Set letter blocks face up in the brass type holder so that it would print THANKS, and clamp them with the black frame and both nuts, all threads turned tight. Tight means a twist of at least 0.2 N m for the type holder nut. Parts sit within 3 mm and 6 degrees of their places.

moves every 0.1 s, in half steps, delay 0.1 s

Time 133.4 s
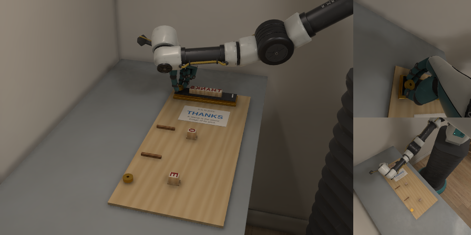C532 R504653545500600500551500586020t514528624i523563625m506563626r490542556l478542551e570600504

R504498498500422500500t500497500i500504500m500504500
R504496498500408500500i500503500m500503500
R504496498500398500500m500503500r500499502l500499502
R504496498500392500500t501500500i500501500r500499504
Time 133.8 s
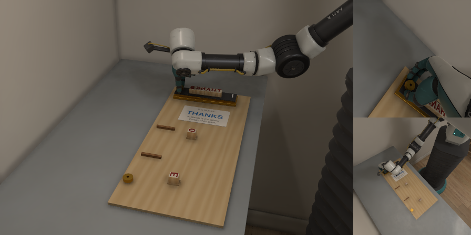C532 R504653546500600500493500600027t514525624i523567625m506567626r490542556l478542551e587613512

R502496498500392500500r500497505l501498505
R502496498500392500500r500499506l500499503
R502496498498392500500i500501501l501498505
R502496498498392500500r500501503
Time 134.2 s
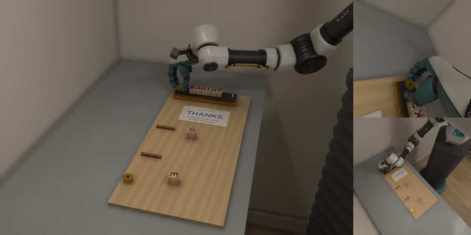C532 R504653546500600501434500575027t514525624i523567625m506568626r490540562l478540555e600615524

R502496498498394500500r500500502l501499503
R502496498498400500500r500500502
R500496498498408502500l500500501
R500496500498414502500
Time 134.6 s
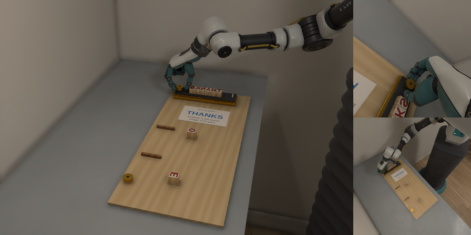C532 R505653545501600501401501513028t514525624i524568626m506568626r490540565l479539559e609605543

R500496500498422500500
R500494500498426500500
R500496500498426500500
R500494502498426500500
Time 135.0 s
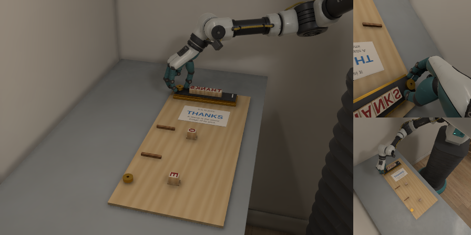C532 R504654545500600501411501454028t514525624i524568626m506568626r490540566l479539559e604595550

R500494498498430500500
R500494496498454500500
hold
hold
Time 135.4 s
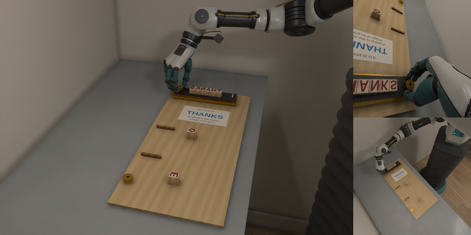C532 R504653545500600500431500427028t514525624i524568626m506568626r490540566l479539559e596594547

hold
R504496500500506500500t501505500i500494500m500495500
R502496498500514500500
R502496498502526500500m500495500
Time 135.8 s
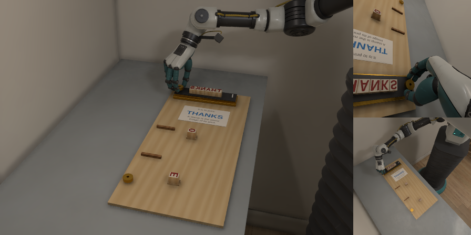C532 R504653545500600500428500430021t515528624i524564626m506565626r490540566l479539559e597594547

R502496498502538500500t500504499i500497499m500498499
R502498500502554500500t501508498i499496498m500497498r500500498l500501498
R502498500500568500500t502511497i499495498m500496498r500500497l501500497
R502496498500574502500i499494498l501501497
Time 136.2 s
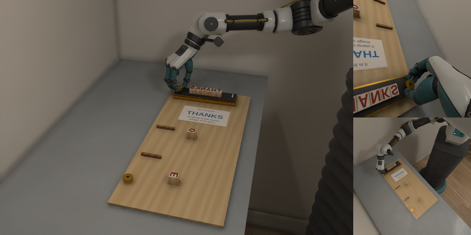C532 R504653546501600500409501459018t515530624i524564625m506564625r490540564l479539558e605595550

R502496498500578502500t501510497i499493498m500495498r500500497l501501498
R500496498500578500500r500500497l500500498
R500496498500582500500l500500498
R500496498500592500500r500500497l500500498
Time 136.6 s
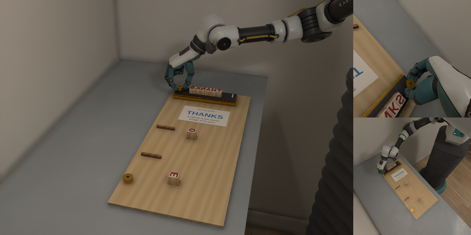C532 R504653545501600500401501511018t515531624i524563625m506564625r490540561l479540555e609603546

R500496498502606500500
R500496500502616500500r500501497l500501498
R500496500502620500500
R502496500502618498500
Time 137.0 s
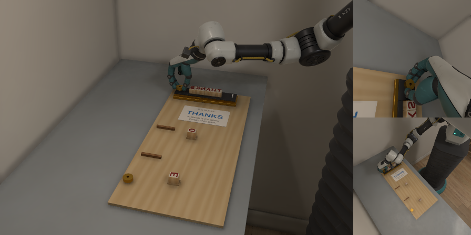C532 R504653545500600499436500577018t515530624i524563625m506563625r490541558l478541552e601614527

R502496500502618498500t502511497m500496499r500501499l500501498
R502496500502620498500
R502496498502616498500
R502496498502600498500i499495499r499501499
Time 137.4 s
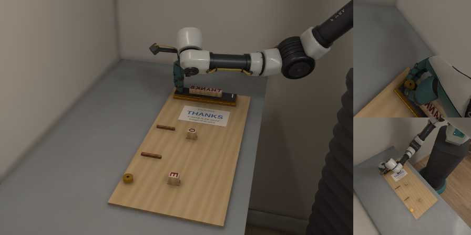C532 R504653545500600500512500599018t515530624i524562625m506563625r490542557l478542551e582610509

R502496498500584498500
R502496500500574500500
R504496500500554500500
R504496498500526500500
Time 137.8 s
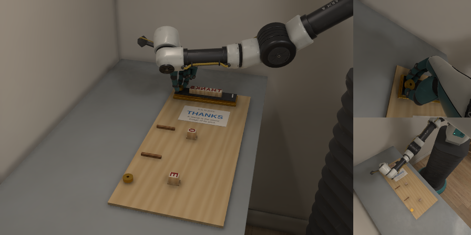C532 R504653545500600500560500580018t514530624i524562625m506563625r490543556l478542551e567597503

R504496498500508500500t503509498m500497499
Rt503507499i499496499m500498499
hold
R502496498500498500500t502506499i499497499
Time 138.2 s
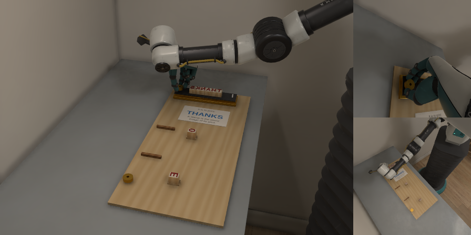C532 R504653545500600500562500578018t515530624i524563626m506563625r490543556l478542551e565595503

R502496500500490500500t500502500i500499500m500499500
R502496500500478500500t500499500i500501500m500501500
R504496500500456502500t500496500i500503500m500503500
R504496500500436502500i500503500m500504500
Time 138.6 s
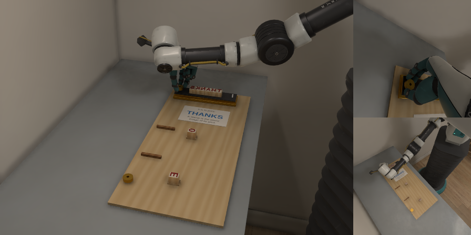C532 R504653545500600500550500587022t515528624i524564626m506565625r490543556l478542551e570601504

R504498498500422500500i500503500
R502496498500408500500i500503500r500499502l500499502
R502496498500398500500l501498503
R504496498500394502500r500498506l501498505
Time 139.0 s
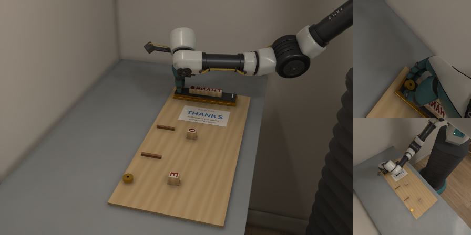C532 R504653545501600500491500600027t515526624i524568626m506568625r490542558l478541552e587613512

R504496498500394502500r500499504l500499503
R502496498500392502500
R500496498500392500500r500500502l500500502
R502496498498392500500
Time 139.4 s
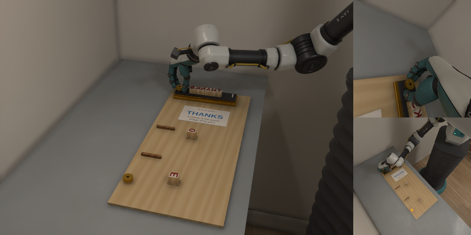C532 R504653545501600501426500567028t515526624i524568626m506568625r490541562l478540556e603613530

R502496498498394500500r500500502
R502496500498400502500r500500502l501500502
R500496500498408502500r500500502
R500496500498418500500r500500502
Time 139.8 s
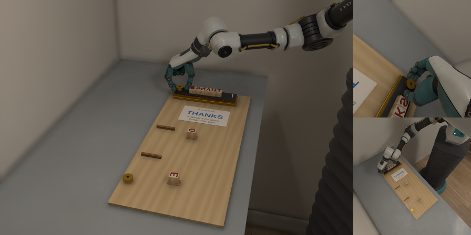C532 R505654545500600501400500504028t515526624i524568626m506568625r490540565l479539558e609602547

R498494500498422500500l500500501
R498494502498426500500
R500496502498426500500
R500496502498424500500
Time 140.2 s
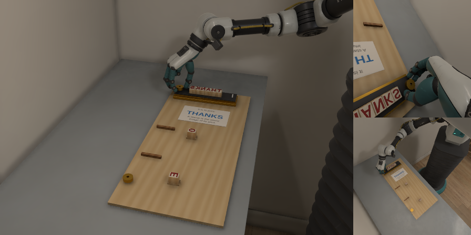C532 R504654546500600501412501453028t515526624i524568626m506568625r490541566l478539559e604595550

R500494498498432500500
R500494496498458500500
hold
hold
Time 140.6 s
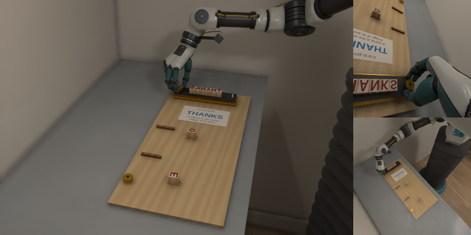C532 R504653545500600500431500427028t515526624i524568626m506568625r490541566l478539559e596594546

hold
R502496500500506500500t500505500i499494500m500495500
R502496498500514500500
R502496498500526500500
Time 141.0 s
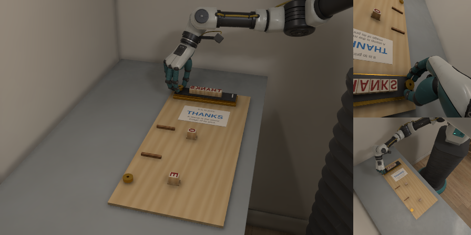C532 R504653546500600500428500430021t515528624i524564626m506564625r490541566l478539559e597594547

R502496498500538500500t500503499i500498499m500499499
R504498500500554500500t501508498i500497499m500498499r500500498l501500498
R504498498502568500500t502511497i499495498m500496498r500500497
R502496496502574500500l501500497
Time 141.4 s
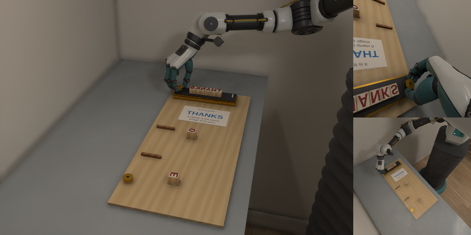C532 R504654546501600500409501459018t514531624i524564626m506564625r490541564l479539558e605595550

R500496496500576502500t503510498i499493498m500495498r500500497
R500496496500578502500r500500497l501500498
R502496496500580502500l500500498
R500496496500594500500t503510497r500500497l500500498
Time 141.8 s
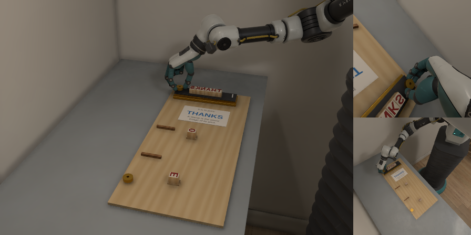C532 R504653546500600500400500504018t514531624i524564625m507563625r490540561l479539555e609600548

R500496498500606500500
R500496498502616500500r500501497l500501498
R500496498502620498500
R500496498502622498500
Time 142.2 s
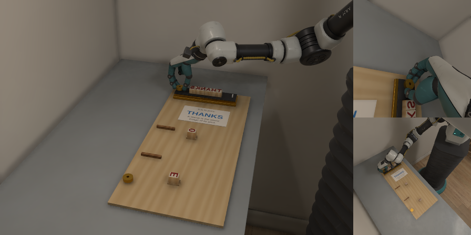C532 R505653546499600499436500577018t515530624i524563625m507562624r490541558l479540553e602614527

R500496498502618498500m499497499r500501498l500501499
R500496498502618498500
R500496498500618498500
R500496498500602498500t504512497r500502499l500501499
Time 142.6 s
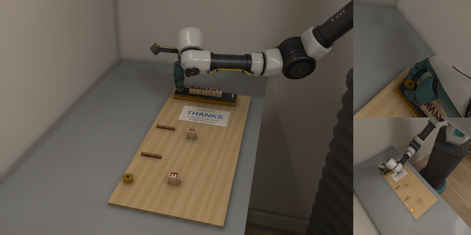C532 R504654545499600500511501599018t514529624i524562625m506562624r490542556l478541551e582611510

R502494498500586498500
R502496498500576498500
R502496500500556498500
R502494498500528498500
